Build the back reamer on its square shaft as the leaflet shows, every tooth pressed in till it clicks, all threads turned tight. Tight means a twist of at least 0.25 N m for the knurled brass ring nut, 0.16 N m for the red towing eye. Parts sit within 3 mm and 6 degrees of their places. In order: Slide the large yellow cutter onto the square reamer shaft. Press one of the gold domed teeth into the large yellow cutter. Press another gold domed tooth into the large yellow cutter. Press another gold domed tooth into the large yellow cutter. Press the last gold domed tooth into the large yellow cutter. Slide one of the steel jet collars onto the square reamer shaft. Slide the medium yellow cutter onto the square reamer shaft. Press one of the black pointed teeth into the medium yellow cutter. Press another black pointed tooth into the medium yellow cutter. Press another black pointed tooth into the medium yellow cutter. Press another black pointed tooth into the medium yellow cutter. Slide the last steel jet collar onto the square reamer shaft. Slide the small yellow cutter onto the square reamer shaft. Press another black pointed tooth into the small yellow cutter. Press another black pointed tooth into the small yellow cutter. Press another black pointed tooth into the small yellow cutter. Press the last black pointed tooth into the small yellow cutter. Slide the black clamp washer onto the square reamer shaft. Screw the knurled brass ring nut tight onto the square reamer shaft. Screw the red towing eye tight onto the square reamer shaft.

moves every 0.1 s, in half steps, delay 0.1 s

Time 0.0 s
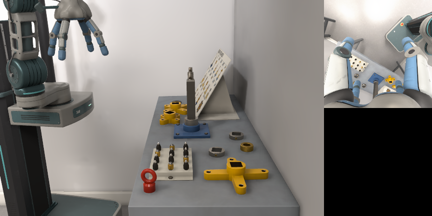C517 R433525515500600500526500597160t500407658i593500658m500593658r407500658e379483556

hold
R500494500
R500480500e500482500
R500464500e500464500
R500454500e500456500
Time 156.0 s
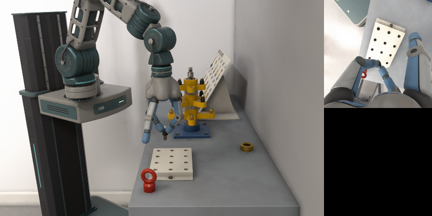C517 R501580488500600499586499449006t500489656i607500651m500514656r397500653e451476520

R554442576502496501500
R554444579500494500500i495500502r504500502
R554448583500494500500
R551452586502494501500
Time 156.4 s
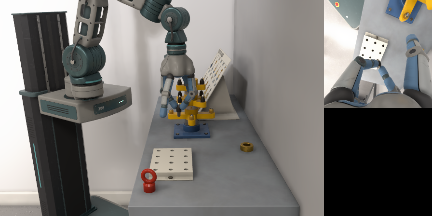C517 R513568504500600499587499452006t500489656i602500654m500514656r401500655e452472530

R548454587502492501500i496500502
R544454589500490500500
R538458594500488500500
R533462598501486498500
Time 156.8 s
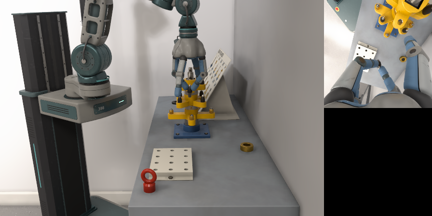C517 R523558523500600499590500457006t500489656i598500656m500514656r402500656e455471537

R526468598503486500500
R516474598502484501500
R502488586500484500500
R490506565500486500500
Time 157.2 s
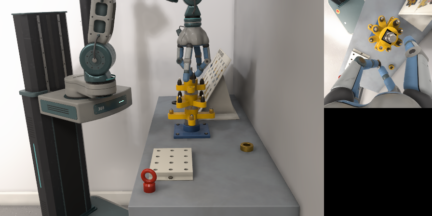C517 R528551545500600500595500468006t500489656i597500656m500514656r402500656e457470544

R487518538502490501500
R494522515
R498518503
R498508499
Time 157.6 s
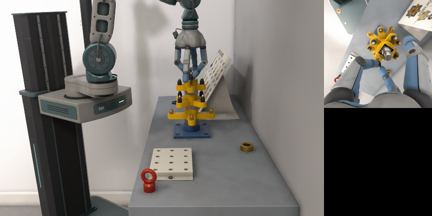C517 R526555552499600500596500473006t500489656i597500656m500514656r402500656e457470546

hold
hold
hold
R500500500
R500506500t500515491m500472481
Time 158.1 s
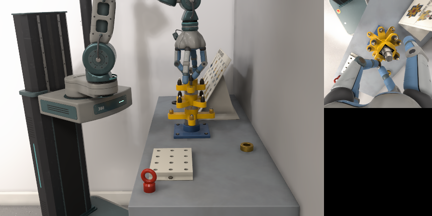C517 R526555552500600500596500473006t500489656i597500656m500514656r402500656e457470546

R501512498500498497500
R501516498
R500520500500500500500
R500524500
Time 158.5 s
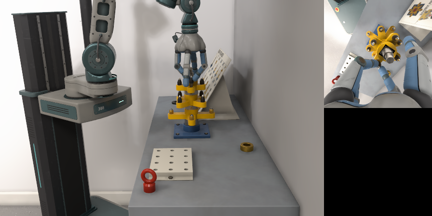C517 R526558551501600500596499474006t500489656i597500656m500514656r402500656e457470546

R500526500
R500526500
R500526500
R500526500t500517489m500474483
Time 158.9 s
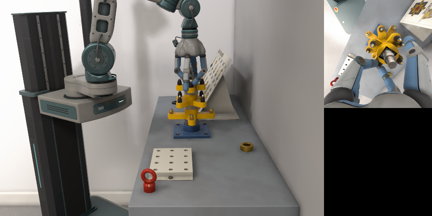C517 R526562551501600500596499473006t500488656i597500656m500513656r402500656e459470546

hold
hold
R502524501
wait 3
R502512501t500509496m500487493
R502502501t500501500m500501500
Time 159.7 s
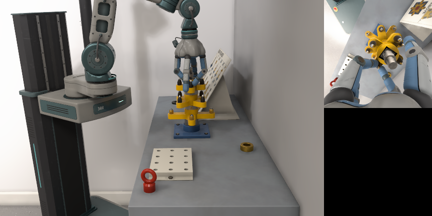C517 R526562551501600500596499473006t500488655i597500656m500513655r402500656e459470546

R502500501t500498500m500502500
Rt500496500m500504500
hold
R500502500m500502500
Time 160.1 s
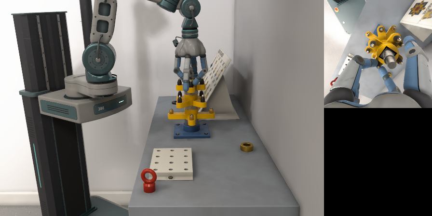C517 R526562552500600500596500473011t500485656i597500656m500516655r402500656e459470546

R498498499
R498488499
R500476500t500498501i512500493m500502501r488500493
R500462500t500496501i515500492m500503501r483500490
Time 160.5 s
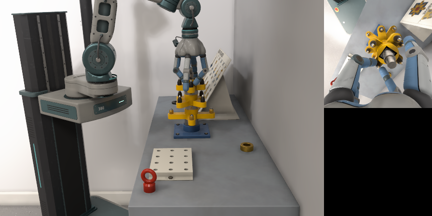C517 R526561552500600500596500473015t500483656i597500656m500517655r402500656e459470546

R500454500i515500491r479500487
R500460500t500497501i514500490m500503501r485500489
R500472500i513500490m500502501r490500492
R500486500i510500492r494500495
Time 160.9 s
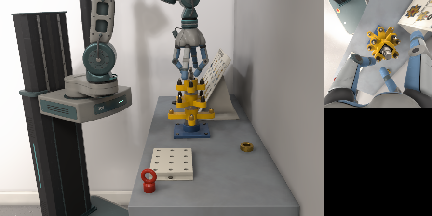C517 R526553552500600500596500473022t500479657i613500647m500520656r382500644e456470546

Ri506500495m500501501
R500500500t500499500r498500498
Ri501500499
Rm500501500
R500500500t500490504i496500503m500510504r503500503
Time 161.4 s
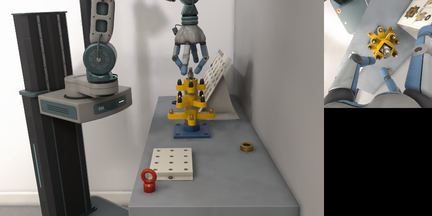C517 R526551551500600500596500473025t500478657i624500639m500522658r377500639e456470546

Rt500467507i487500510m500533507r513500510
Rt500446504i477500516m500556504r523500516
Rt500442496i475500515m500560496r526500515
Rt500460493i481500510m500544493r519500510
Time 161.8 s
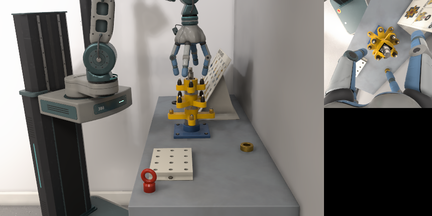C517 R526551551500600500596500473105t500436664i608500650m500560665r391500650e456470546

Ri489500505r511500505
hold
hold
R495498516t500505500i493500501m500495500r507500501
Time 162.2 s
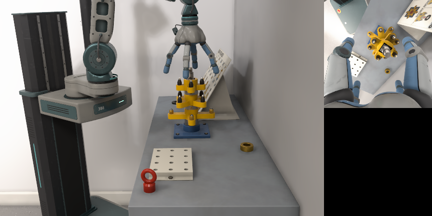C517 R526551552500600500596500473160t500407658i594500657m500593658r406500657e456470546

R487496538500502500500t500512500i488500500m500489500r512500500
R479496564500506500500t500512500i488500500m500489500r512500500
R472498583500508500500t500511499i490500499m500490499r510500499
R471506598500508500500t500511499i489500499m500490499r511500499
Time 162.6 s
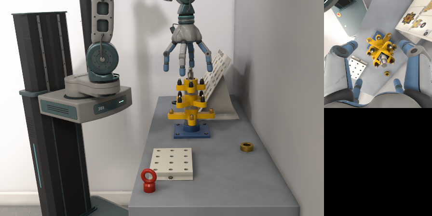C517 R523550561500600500596500471144t500419658i582500658m500583658r418500658e454469548

R476516606500508500500t500511500i489500500m500489500r511500500
R482524608502508501500t500513500i488500500m500488500r512500500
R484532607502508501500t500513500i488500500m500488500r512500500
R487538607502506501500t500512500i488500500m500489500r512500500
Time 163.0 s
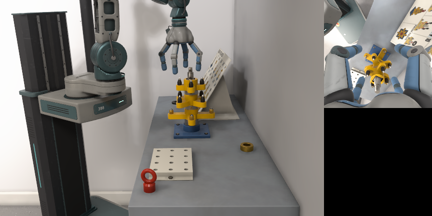C517 R518554584500600499593499464117t500434657i569500658m500570658r431500658e454469553

R490542606502506501500t500512500i488500500m500489500r512500500
R492544603502506501500t500512500i488500500m500488500r512500500
R493548601501504498500t500512500i488500500m500488500r512500500
R495550603501504498500t500510500i488500500m500488500r512500500
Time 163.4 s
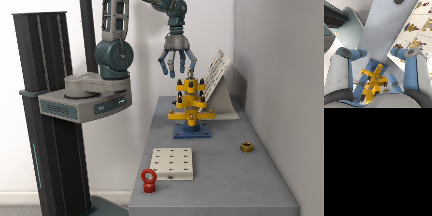C517 R516563607500600499592500460088t500449657i555500658m500556658r445500658e463469564

R496552601501506498500t500505500i489500500m500488500r511500500
R499554598503506500500t500503500i495500500m500495500r505500500
R500556596503504500500i496500500m500495500r504500500
R503558596502504501500t500506499i492500498m500492498r508500498
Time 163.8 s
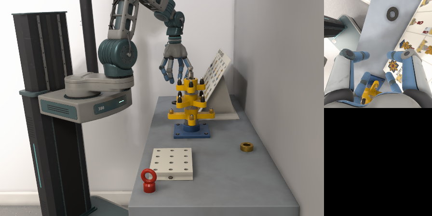C517 R515575628500600500590500456070t500457657i545500658m500546658r455500658e473472580

R503560596500504500500t500501500i498500500m500498500r502500500
R503562596501504498500m500499500
R504562594501504498500
R504564590501504498500e526550583
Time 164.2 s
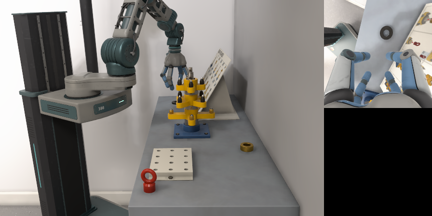C517 R516588649499600499589500454064t500458657i542500657m500542657r458500657e481479600

R507564586501504498500t500499500e522554575
R505556572503504500500
R506546556503504500500
R505536531
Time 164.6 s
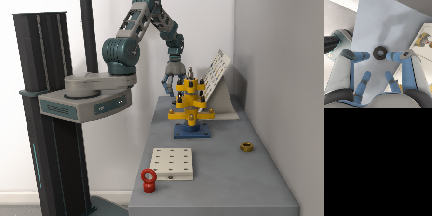C517 R516601666499600499587500451066t500457657i542500658m500542657r458500658e486490617

R503528512
R500514503
R501504498501500498500
hold
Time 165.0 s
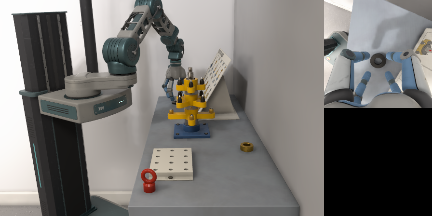C517 R517606670499600500587500450066t500457657i542500658m500542657r458500658e488495623

hold
R500512500
R500522500
R502524501
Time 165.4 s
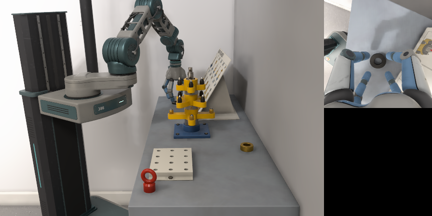C517 R517608669500600500587500450066t500457657i542500658m500542657r458500658e488495623

R500518500t500505500i495500500m500495500r505500500
R500512500
R500506500t500505500i495500500m500495500r505500500
Rt500505500i495500500m500495500r505500500
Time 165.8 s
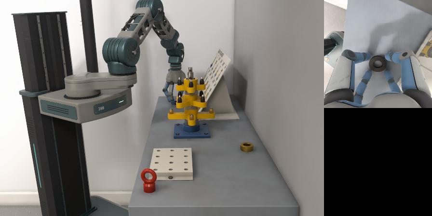C517 R517611669500600500587500450058t500462657i539500658m500538657r461500658e489497624

Rt500505500i495500500m500495500r505500500
Rt500505500i495500500m500495500r505500500
Rt500505500i495500500m500495500r505500500
R500498500t500505500i495500500m500495500r505500500
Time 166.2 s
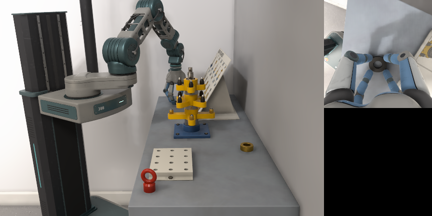C517 R517611669500600500587500450047t500467657i533500658m500533657r466500658e489497624

Rt500499500i495500500m500499500r501500500
R500498500t500505498i492500497m500492497r508500497
Rr508500497
Rt500506498i493500497m500492497r509500497
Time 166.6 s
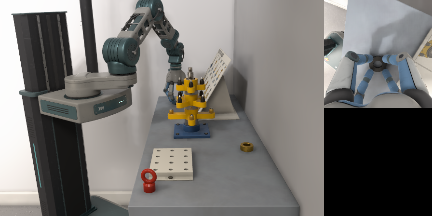C517 R517611670500600500587500450040t500470657i528500657m500529657r470500657e489497624

Rt500504499i495500498m500495498r506500498
Rt500503499i495500498m500495498r506500498
Rt500503499i494500498m500494498r507500498
Rt500504499i493500497m500492497r508500497
Ri491500497m500491497r509500497
Rt500505498i490500496m500490496r510500496
Rt500506497i489500495m500489495r512500495
Rt500507497i488500495m500488495r513500495
Ri487500494m500486494r514500494
R498500499t500508496i485500493m500485493r515500493
R500490497t500509496i484500493m500484493r516500493
R500476490t500510496i483500492m500483492r518500492
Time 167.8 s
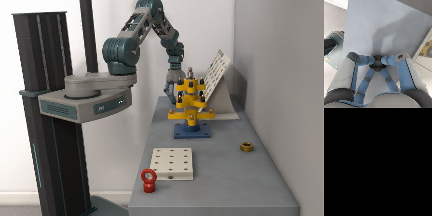C517 R517611669500600500587500450032t500474656i525500656m500525656r474500656e489497624

R500458476i482500491m500482491r519500491
R498446459
R498434442
R500426428
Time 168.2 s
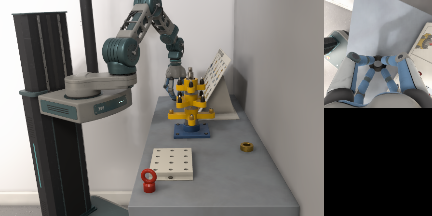C517 R517603665500600500587500450032t500474656i525500656m500525656r474500656e487491618

R500424421
R500426418
R501428417
R502430415
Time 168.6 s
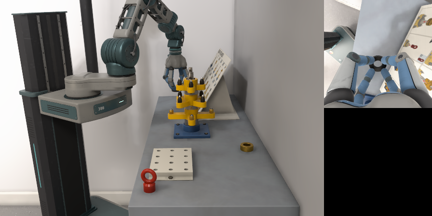C517 R517587648500600501587500450032t500474656i525500656m500525656r474500656e482480600

R503430414
R506432413
R507434411
R506436410
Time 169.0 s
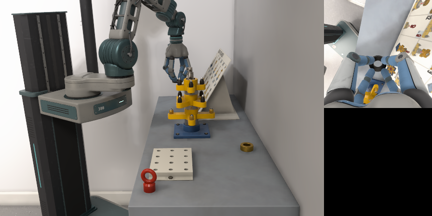C517 R517572630500600501587500450032t500474656i525500656m500525656r474500656e474473583

R507436409
R510438408
R511442407
R511444407
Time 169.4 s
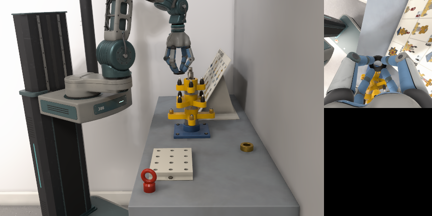C517 R519559610500600501587500450032t500474656i525500656m500525656r474500656e465470567

R513446403
R516450403
R517454401
R517460401
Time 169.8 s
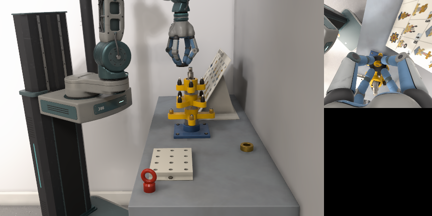C517 R521547590500600501587500450032t500474656i525500656m500525656r474500656e458469557

R519468402
R518476410
R517488428
R514498451
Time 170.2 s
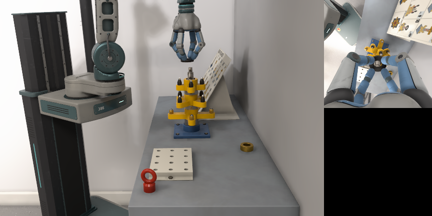C517 R525540569500600501587500450032t500474656i525500656m500525656r474500656e455469552

R507510473
R501516491
R500510500
hold
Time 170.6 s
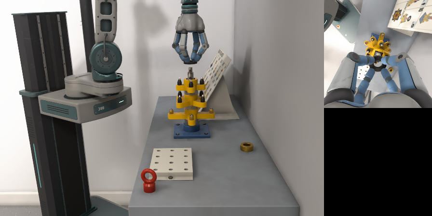C517 R527542562500600500587500450032t500474656i525500656m500525656r474500656e456469551

hold
hold
R500516500
R500530500
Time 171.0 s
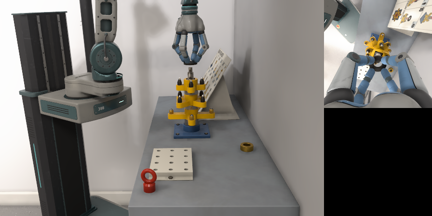C517 R527542562500600500587500450032t500474656i525500656m500525656r474500656e456469551

R500534500
R500528500
R499526502
R500526500
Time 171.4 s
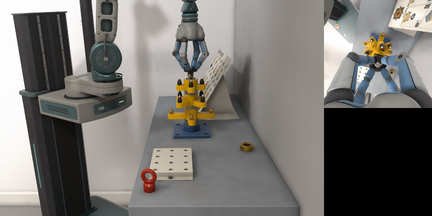C517 R527549562500600500587500450032t500474656i525500656m500525656r474500656e457469551

R500526500
R500524500
R500520500
R500514500
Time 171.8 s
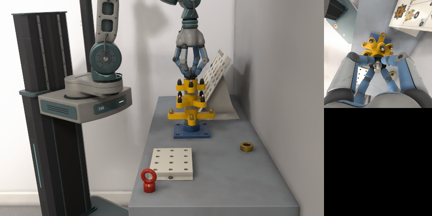C517 R527555562500600500587500450032t500474656i525500656m500525656r474500656e458470551

R500508500
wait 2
R500500500t500508496i485500493m500485493r516500493
R500498500t500498500i498500498m500497498r503500498
Rt500487501i512500501m500512501r489500501
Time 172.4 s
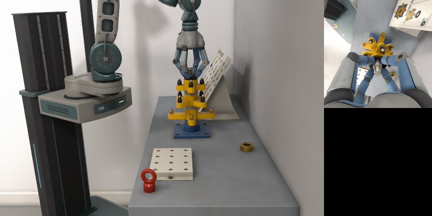C517 R527556562500600500587500450032t500474656i525500656m500525656r474500656e459470551

Rt500483502i517500502m500517502r483500502
Ri517500502m500518502r483500502
Ri510500501m500510501r490500501
hold
